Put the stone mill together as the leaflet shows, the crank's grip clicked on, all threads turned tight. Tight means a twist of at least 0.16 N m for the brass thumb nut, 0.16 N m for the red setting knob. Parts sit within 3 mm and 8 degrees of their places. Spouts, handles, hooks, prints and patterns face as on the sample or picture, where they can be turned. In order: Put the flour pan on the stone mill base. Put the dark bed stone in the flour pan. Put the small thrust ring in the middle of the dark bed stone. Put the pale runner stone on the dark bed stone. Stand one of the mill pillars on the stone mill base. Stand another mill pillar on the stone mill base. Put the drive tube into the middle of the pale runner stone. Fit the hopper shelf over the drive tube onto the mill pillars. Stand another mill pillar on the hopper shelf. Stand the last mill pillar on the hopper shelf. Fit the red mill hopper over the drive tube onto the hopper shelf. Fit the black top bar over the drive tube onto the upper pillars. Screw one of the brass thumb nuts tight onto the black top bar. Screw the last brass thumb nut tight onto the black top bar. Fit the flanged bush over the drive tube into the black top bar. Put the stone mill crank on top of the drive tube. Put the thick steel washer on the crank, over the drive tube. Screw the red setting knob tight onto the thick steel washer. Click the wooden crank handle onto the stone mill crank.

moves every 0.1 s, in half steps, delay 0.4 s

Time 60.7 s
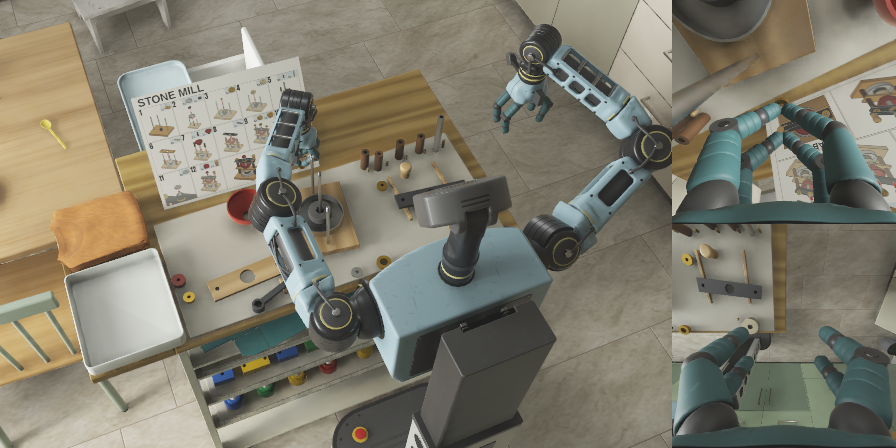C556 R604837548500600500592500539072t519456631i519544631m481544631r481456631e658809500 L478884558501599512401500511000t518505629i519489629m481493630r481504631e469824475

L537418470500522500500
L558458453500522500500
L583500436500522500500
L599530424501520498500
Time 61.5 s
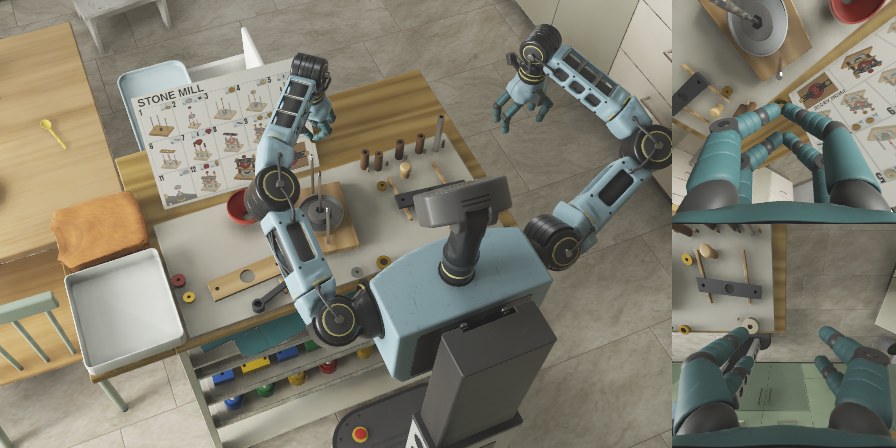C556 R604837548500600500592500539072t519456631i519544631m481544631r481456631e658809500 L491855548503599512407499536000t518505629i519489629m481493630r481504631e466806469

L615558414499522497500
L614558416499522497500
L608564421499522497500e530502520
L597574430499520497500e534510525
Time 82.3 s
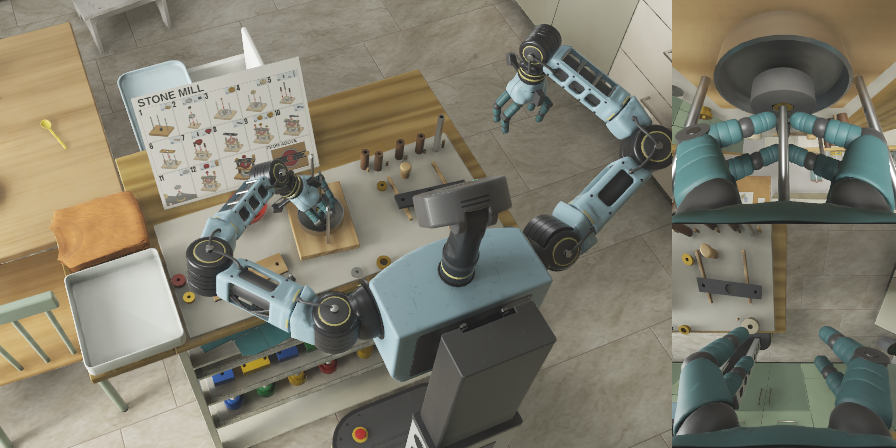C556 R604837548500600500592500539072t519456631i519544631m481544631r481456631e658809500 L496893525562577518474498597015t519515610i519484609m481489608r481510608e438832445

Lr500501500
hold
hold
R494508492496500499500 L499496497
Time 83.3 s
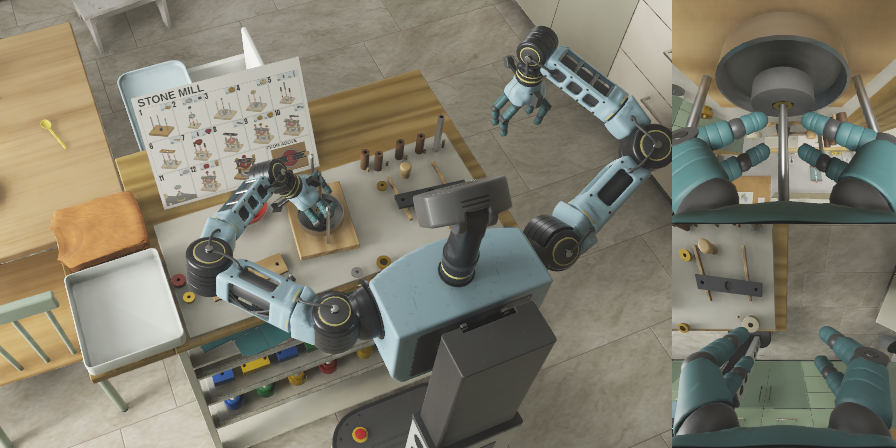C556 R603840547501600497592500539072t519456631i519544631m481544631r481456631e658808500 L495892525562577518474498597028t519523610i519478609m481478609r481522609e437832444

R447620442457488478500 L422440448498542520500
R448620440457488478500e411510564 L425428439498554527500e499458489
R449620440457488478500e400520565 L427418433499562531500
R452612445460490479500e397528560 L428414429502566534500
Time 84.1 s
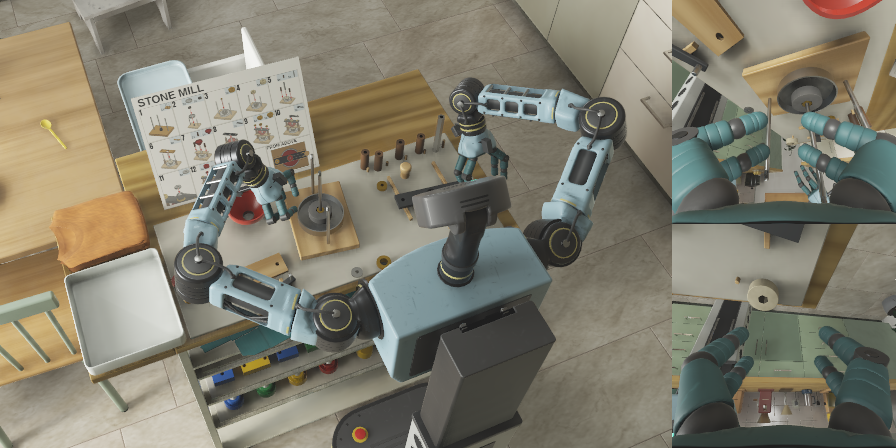C556 R586879527530582452585499553072t519456631i519544631m481544631r481456631e634809518 L471873509547588496515496599028t519523610i519478609m481478609r481522609e434823435

R497510491496500499500 L431412426516570530500
L429414426519568527500
L431416426521568525500
L434422429521562521500
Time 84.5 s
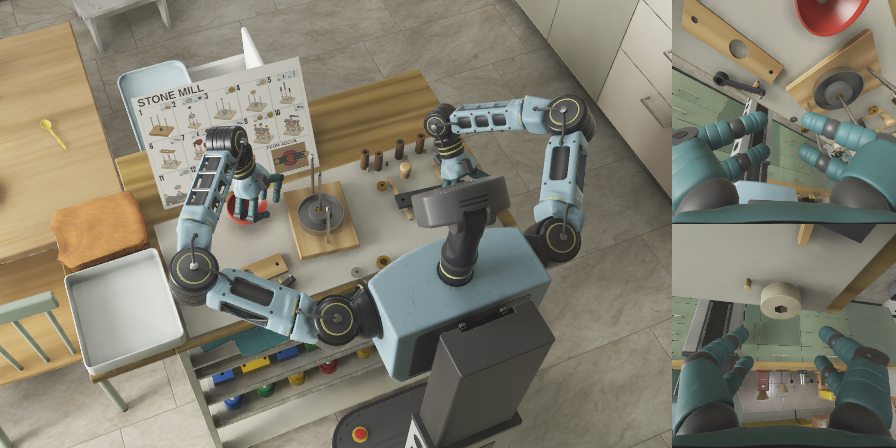C556 R582889522539573444583499556072t519456631i519544631m481544631r481456631e623815523 L458859497526596487553497585028t519523610i519478609m481478609r481522609e433817429

L442432438519556519500
L456448453515542513500
L472464468510528509500
R502500501 L486480483505516506500
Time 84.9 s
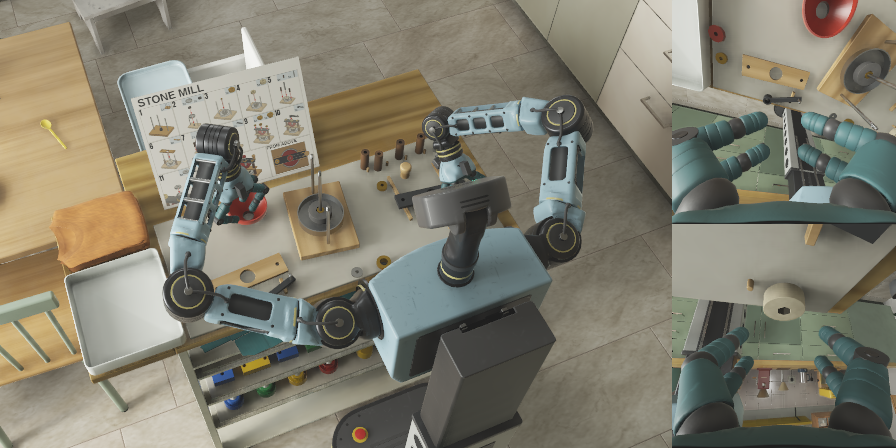C556 R581889522538573443583500556072t519456631i519544631m481544631r481456631e623815524 L445845485507600494582498557028t519523610i519478609m481478609r481522609e432816417

hold
hold
hold
hold
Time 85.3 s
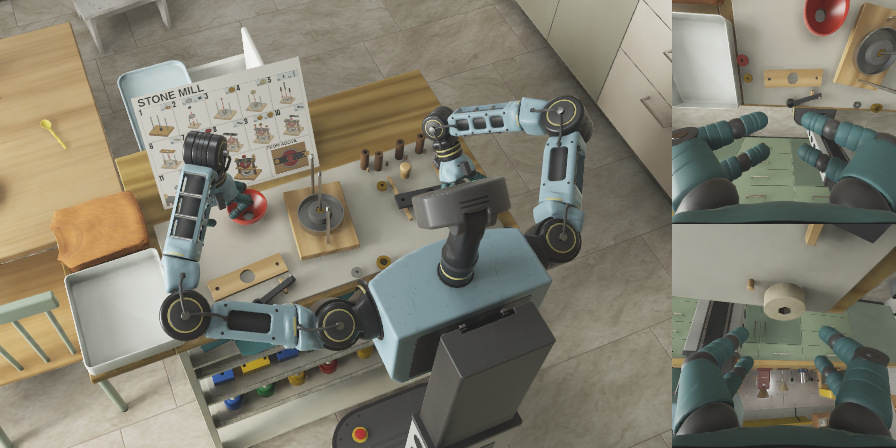C556 R581889521538573443583500556072t519456631i519544631m481544631r481456631e623815524 L439838479501600500591499540028t519523610i519478609m481478609r481522609e432817411

hold
hold
R504500501 L504498499
hold
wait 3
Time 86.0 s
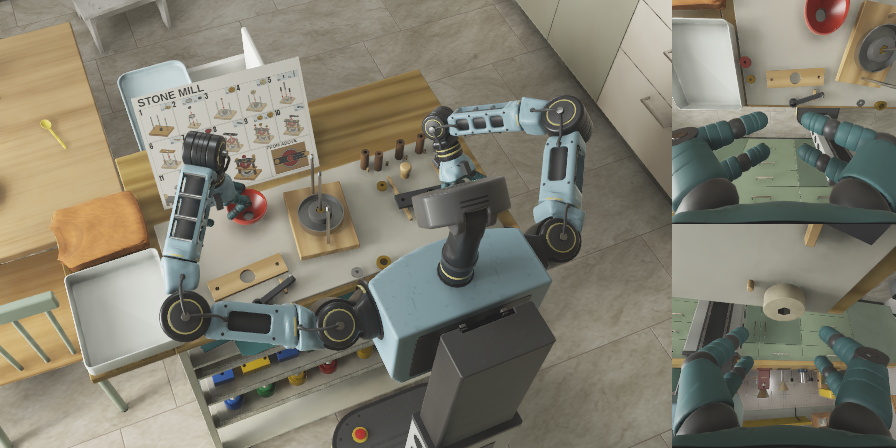C556 R581889522538573443583500556072t519456631i519544631m481544631r481456631e623815524 L438837478500600500592500539028t519523610i519478609m481478609r481522609e432817410

R506504495
R507510492502498501500
R513522485501496503500
R515534478499494502500e510522503
R518542474500492500500e513534504
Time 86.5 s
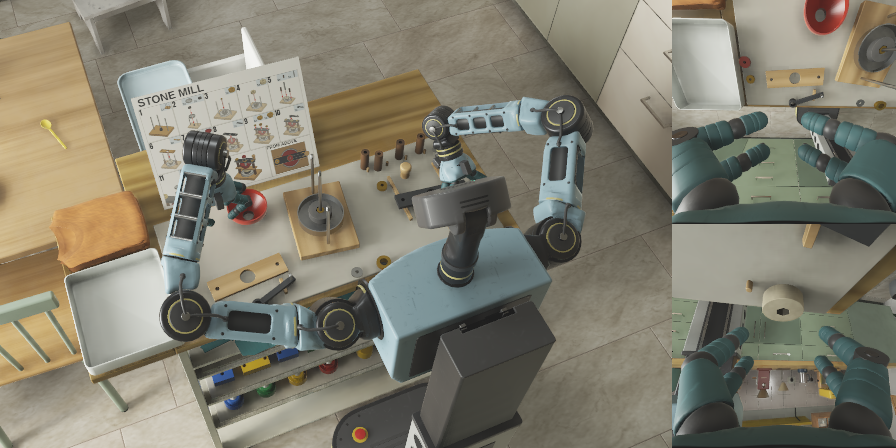C556 R582889522538573443583500556072t519456631i519544631m481544631r481456631e623815524 L439837478500600500592500539028t519523610i519478609m481478609r481522609e432817411

R518546476e511532504
R514540483502496501500
R510532488
R504522493500498500500
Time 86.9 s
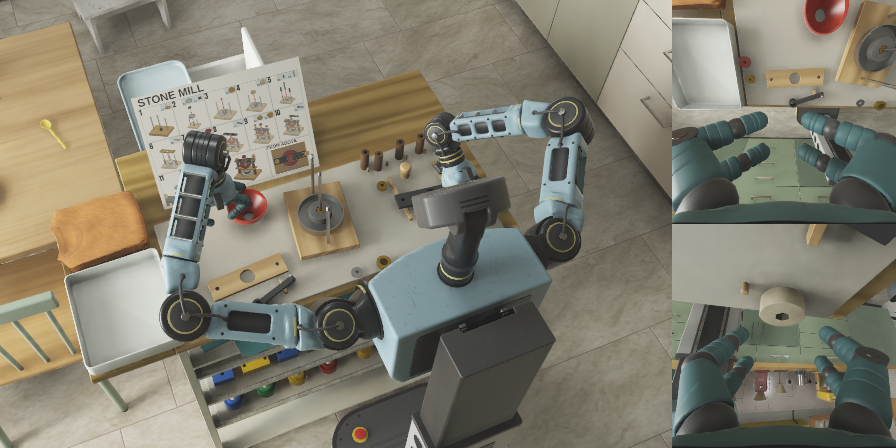C556 R584895519540573444581500558072t519456631i519544631m481544631r481456631e625818524 L439837478500600500592500539028t519523610i519478609m481478609r481522609e432817411

R501512496
R501506498
hold
hold
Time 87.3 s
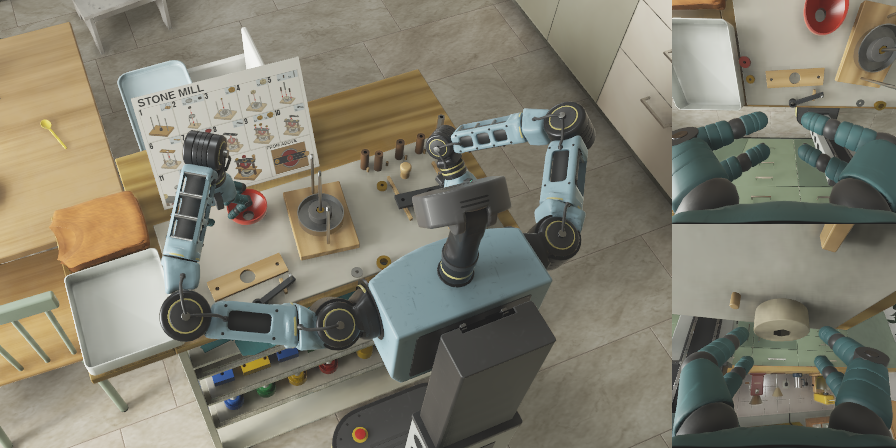C556 R586901517541573446580500560072t519456631i519544631m481544631r481456631e626821524 L439837478500600500592500539028t519523610i519478609m481478609r481522609e432817411

Rt500505500i500495500m500494500r500506500
Rt500511500i500489500m500488500r500512500
Rt500511500i500489500m500488500r500512500
Rt500506500i500493500m500499500r500501500
Rt500503499i500495499m500495499r500505499
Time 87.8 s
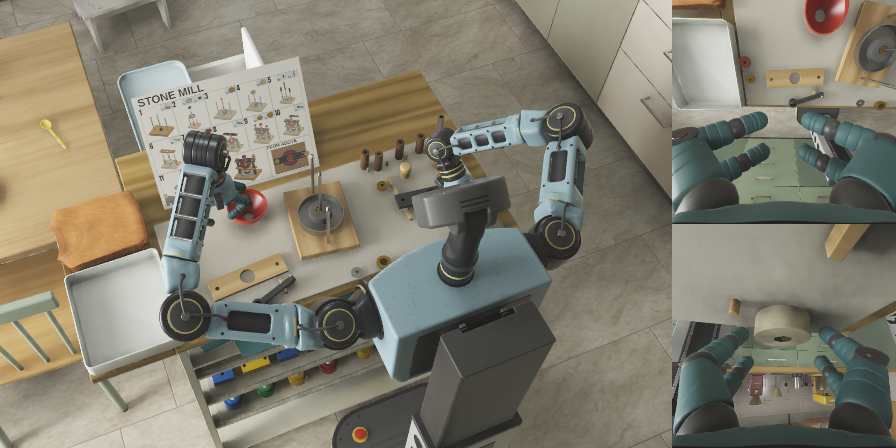C556 R585902517541573446580500560072t519456631i519544631m481544631r481456631e625822525 L439837478500600500592500539028t519523610i519478609m481478609r481522609e432817411

Rt500509498i500486497m500486497r500514497
Rt500515497i500476495m500476495r500524495
Rt500515497i500476495m500479495r500521495
R503498499t500520496i500471493m500482495r500518495
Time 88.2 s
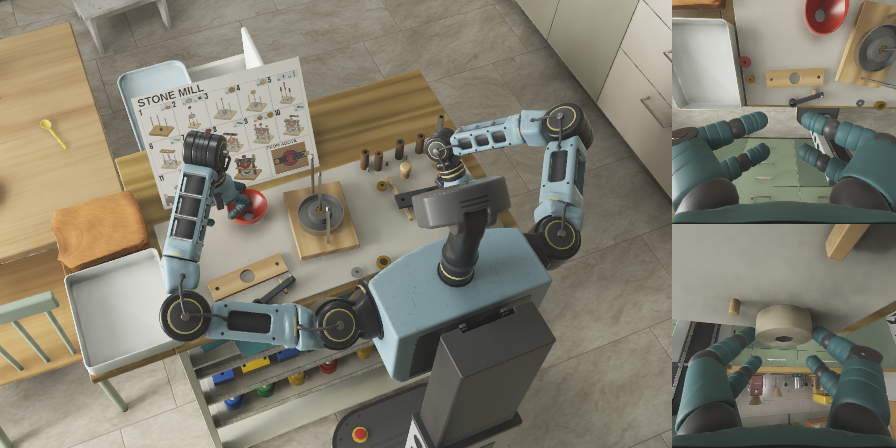C556 R585902517541573446580500560055t519465631i519536631m481535631r481465631e625822525 L439837478500600500592500539028t519523610i519478609m481478609r481522609e432817411

R503496499t500519496i500473493m500491497r500509497
R503492499t500515497i500479495m500501501r500499501
R501482498t500512499i500483497m500509504r500491504
R501472498t500509499i500487498m500512504r500488504
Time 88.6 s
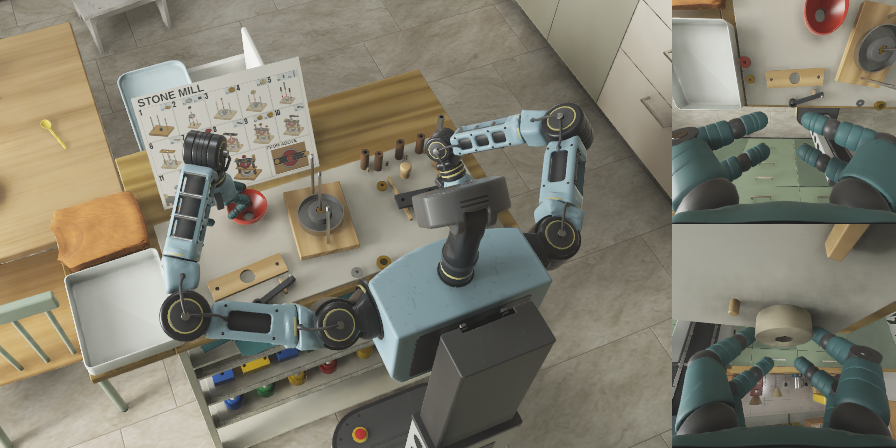C556 R585902517541573446580500560052t519466631i519534631m481514627r481486627e625822525 L439837479500600500592500539028t519523610i519478609m481478609r481522609e432817411

R501462498t500507500i500489499m500512504r500488504
R503454499t500506499i500491499m500509502r500491502
R503458499i500492499m500507501r500493501
R502468501t500509499i500487498m500500499r500501500
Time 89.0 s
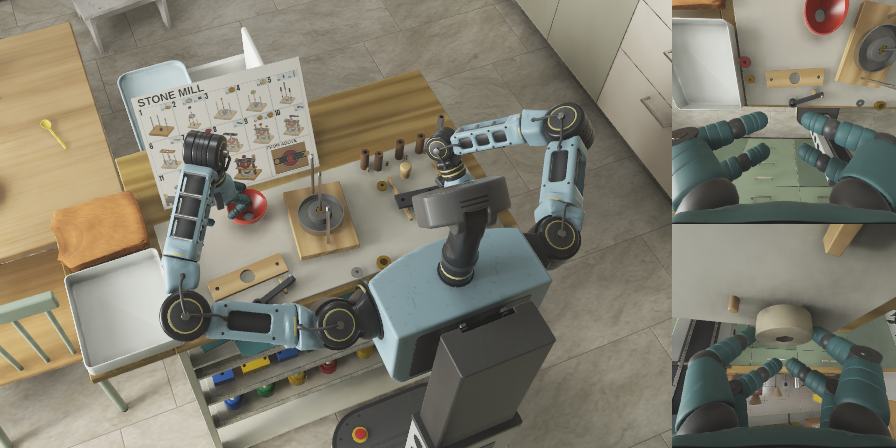C556 R586900517541573446580500560052t519466631i519535631m481513627r481487627e626821524 L439837479500600500592500539028t519523610i519478609m481478609r481522609e432817411

R501482498t500512498i500481496m500492498r500508498
Rt500517496i500473493m500484495r500516495
R501496498t500518496i500471493m500485495r500515495
Rt500515497i500476495m500494498r500506498
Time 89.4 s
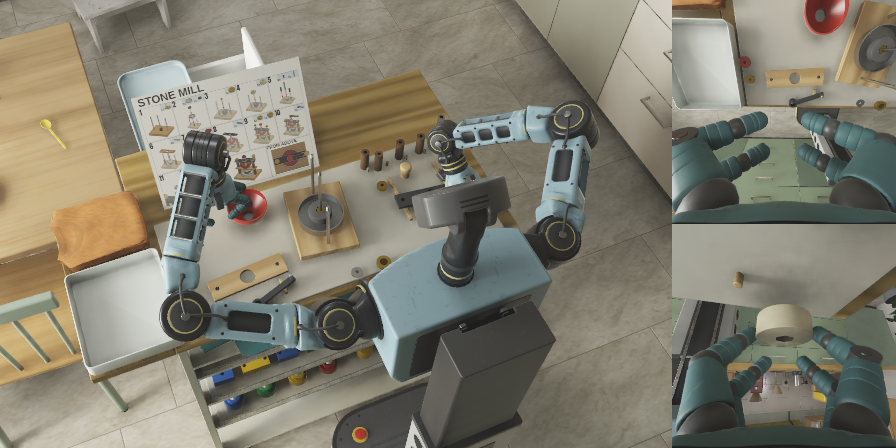C556 R586893517541573446580500560053t519466631i519536631m481524630r481476630e628818523 L439837478500600500592500539028t519523610i519478609m481478609r481522609e432817411

Rt500511499i500481497m500505502r500495502
R501498498t500507499i500487498m500512504r500488504
R492492500500506500500t500506500i500489499m500513504r500487504
R479482500500512500500t500505500i500491499m500510503r500489503
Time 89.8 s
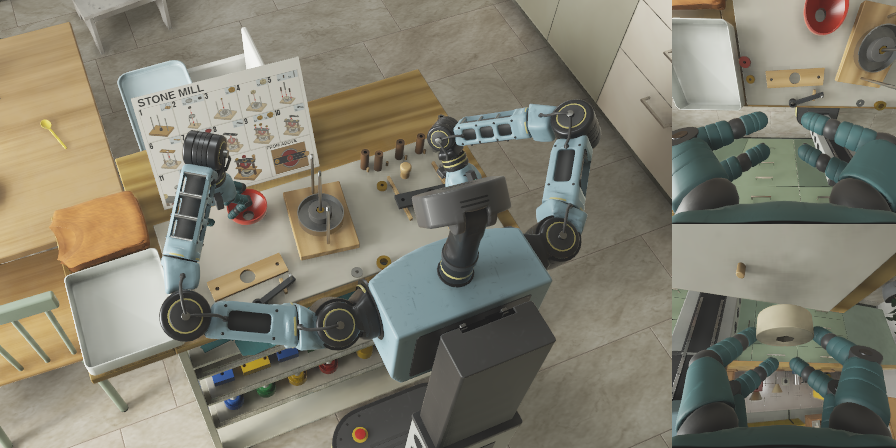C556 R585892517541573446580500560051t519467631i519535631m481510626r481490626e628818523 L439837479500600500592500539028t519523610i519478609m481478609r481522609e432817411

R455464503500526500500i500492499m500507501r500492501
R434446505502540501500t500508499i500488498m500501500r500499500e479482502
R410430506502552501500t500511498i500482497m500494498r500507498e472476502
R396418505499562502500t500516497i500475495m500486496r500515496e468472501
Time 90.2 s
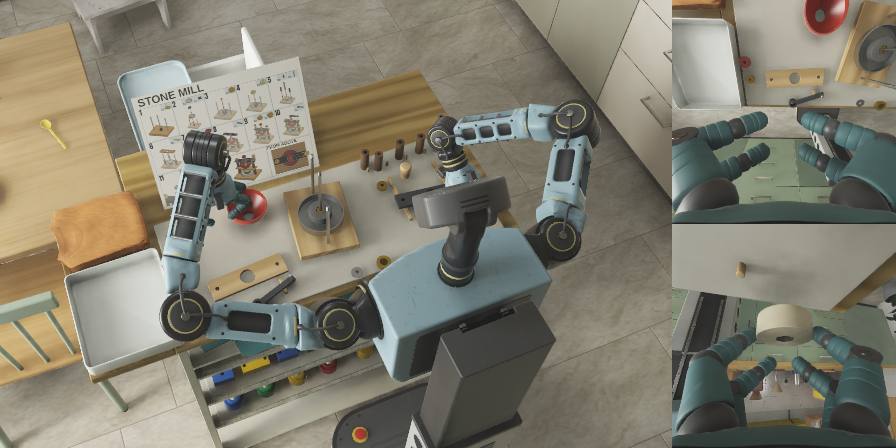C556 R585891517540573445581500559053t519466631i519535631m481520629r481480630e627818523 L439837478500600500592500539028t519523610i519478609m481478609r481522609e432817411

R387412505499566502500t500518496i500472493m500485495r500515495
R386410504499568502500t500515497i500476495m500492498r500508498
R386410504500568500500t500512498i500482497m500503501r500497501
R384410504500568500500t500509499i500485498m500509503r500491503
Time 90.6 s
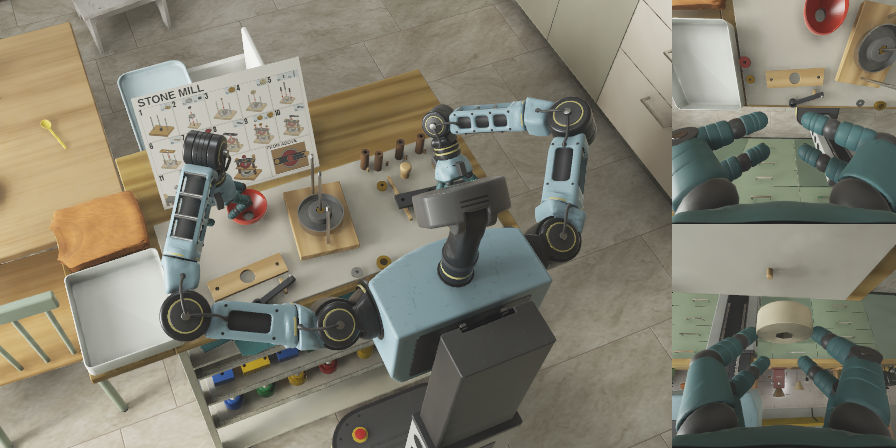C556 R572882518526574438592499538052t519467631i519535631m481521629r481479629e623814523 L439837479500600500592500539028t519523610i519478609m481478609r481522609e432817411

R384410504500570500500t500507499i500488498m500511503r500489503
R384408504499570502500t500506499i500490498m500510502r500490502e472462489
R384408504499570502500t500505500i500491499m500508502r500492502e471456485
R386410504499570502500t500506499i500490499m500504501r500496501e470454482
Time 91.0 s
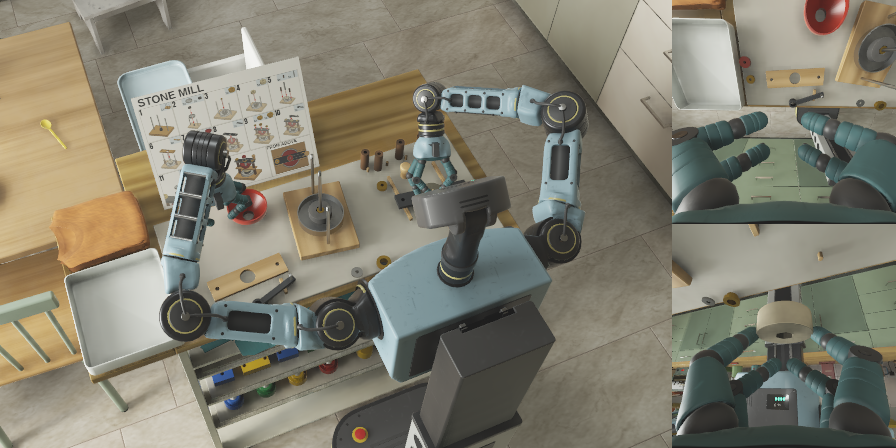C556 R554868519503574432600500504052t519467631i519535631m481511626r481489627e620810523 L439837479500600500592500539028t519523610i519478609m481478609r481522609e432817411

R384416504499568502500t500509499i500484498m500497500r500503500e466456481
R382426503499568502500t500514497i500477496m500489497r500511497e460458479
R378448502499568502500t500517496i500472493m500484495r500516495e452462479
R375474503499568502500t500516497i500476495m500490497r500510497e446468479
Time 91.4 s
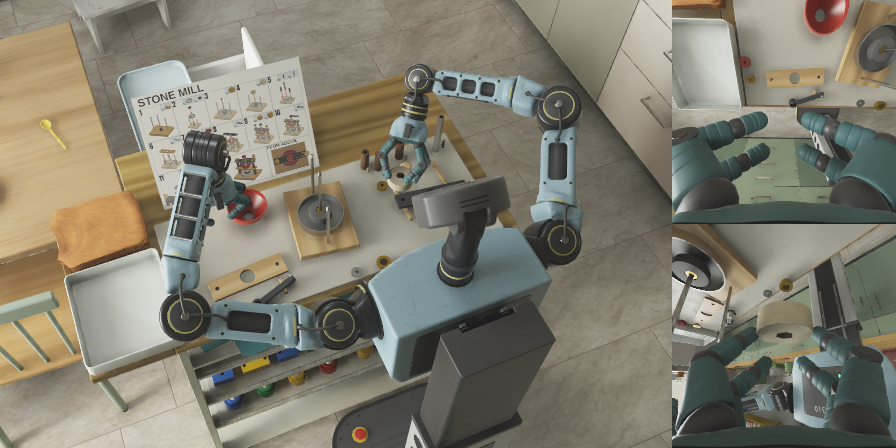C556 R530851520473574438592499460053t519466631i519536631m481524630r481476630e614802520 L439837478500600500592500539028t519523610i519478609m481478609r481522609e432817411

R382500503499564502500t500512498i500481496m500499500r500500499e439472479
R393520502501558503500t500509499i500485498m500508503r500492503
R420522502501544503500t500507499i500488498m500511503r500489503
R448518500501530503500t500506500i500490499m500510503r500490503
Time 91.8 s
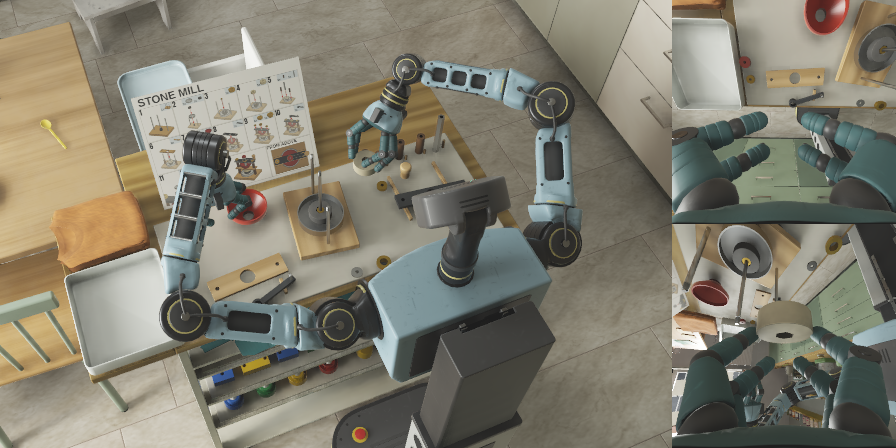C556 R512840521454574451572499431052t519467631i519535631m481516628r481484628e608796518 L439837478500600500592500539028t519523610i519478609m481478609r481522609e432817411

R474510502501516503500t500505500i500491499m500508502r500492502
R491504501
R500500500t500508498i500486498m500499499r500502499
Rt500512498i500482497m500492498r500508498
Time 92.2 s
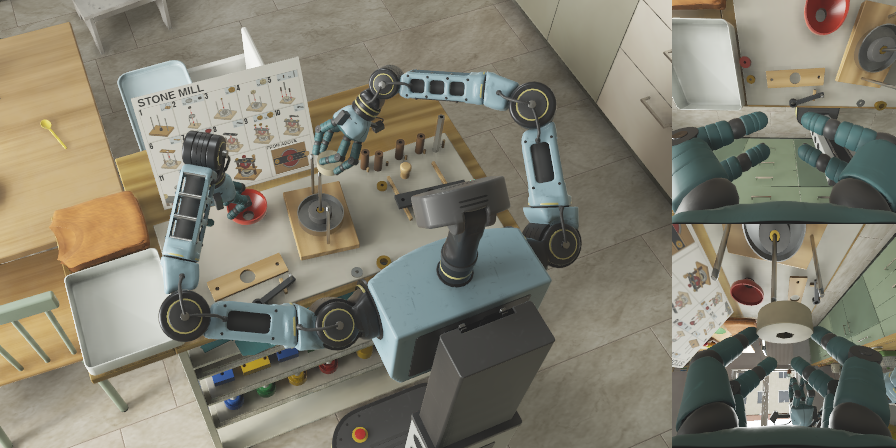C556 R492842521440574469545499411052t519467631i519535631m481517629r481482629e598792514 L438838478500600500592500539028t519523610i519478609m481478609r481522609e432817411

Rt500514497i500477495m500488496r500512496
Rr500509497
Rt500511498i500482496m500498499r500502499
Rt500508499i500485498m500505502r500495502
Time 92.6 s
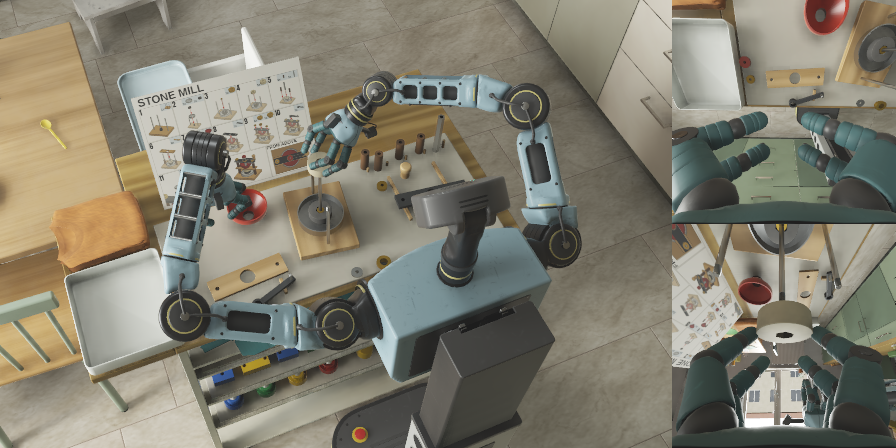C556 R488843522437573473539499408053t519467631i519535631m481523630r481477630e595792513 L439837479500600500592500539028t519523610i519478609m481478609r481522609e432817411

R504498499500502500500t500507499i500488498m500509502r500492502
Rt500505500i500490499m500509503r500491503
Ri501491499m500508502r500493502
Rt500507499i501489499m500502501r500498501
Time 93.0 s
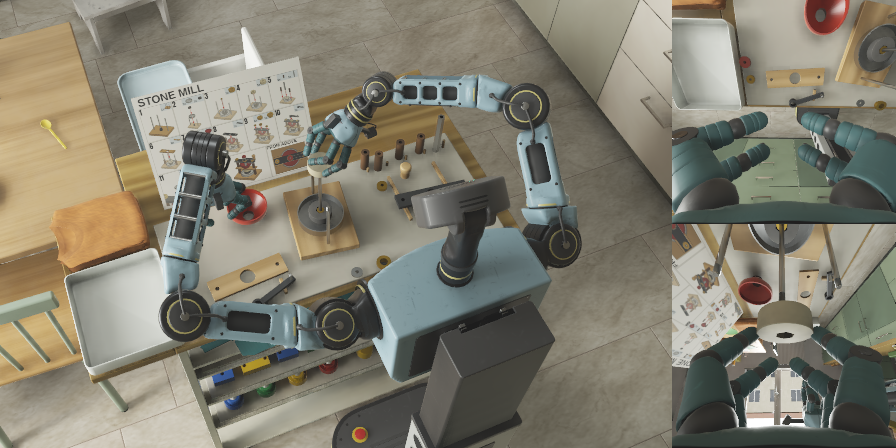C556 R488843522437573473539500408052t519467631i519535631m481514627r481485627e596792513 L438837478500600500592500539028t519523610i519478609m481478609r481522609e432817411

R503504499t500511498i501483497m500495498r500505498
R502510501t500514497i501478495m500488496r500511496
R502526501i501477495r500510497
R503542503t500512498i501481496m500496499r500504499
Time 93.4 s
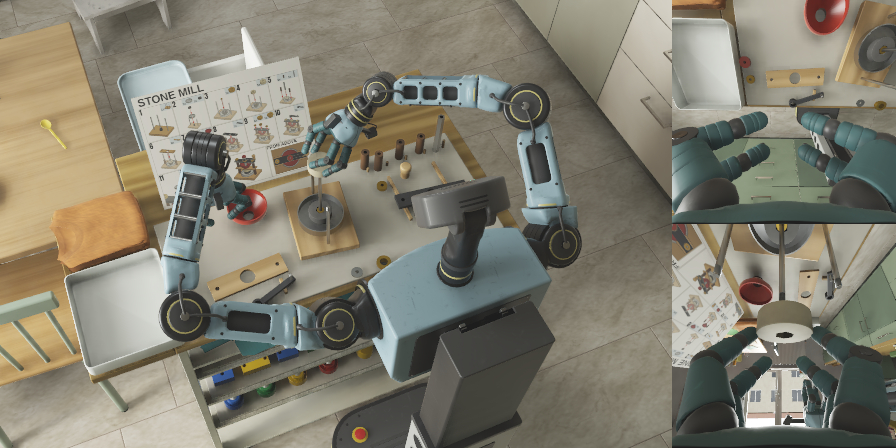C556 R488843522437573474538500408053t519466632i519535631m481524630r481476630e596791513 L438837478500600500592500539028t519523610i519478609m481478609r481522609e432817411

R504566501t500509499i501484498m500504502r500497502
R504584501t500507499i501487498m500508502r500492502
R504598499t500506499i501489498m500509502r500491502
R504606499t500505500i501491499m500508502r500492502
